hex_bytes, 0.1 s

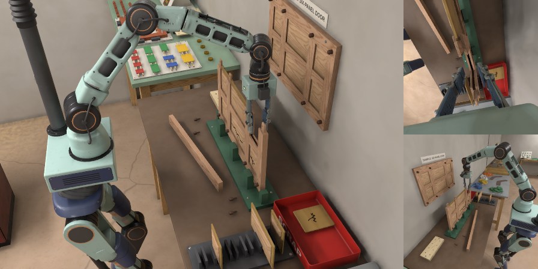R 147 874 1151, 0 100 -3, 96 1 27, 38. Base. Camera 1953, -3 62 79, 100 5 0

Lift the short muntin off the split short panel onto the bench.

8098068D8800800800B97800800800
